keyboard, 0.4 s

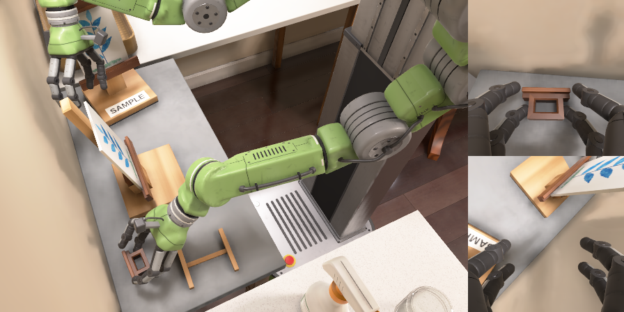R -335 631 603, 5 91 -41, -25 -39 -89, 89, tips 18 -53 146, 18 52 147, -18 52 147, -18 -52 147. L -199 783 274, -63 69 -34, -47 0 88, 66, tips 18 41 146, 18 -41 146, -18 -30 151, -18 30 151. Base. Camera 815, 0 83 56, 100 0 0

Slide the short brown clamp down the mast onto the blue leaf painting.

R> d9 r28 s19 k7 e12 l6 L> d1 r22 w2
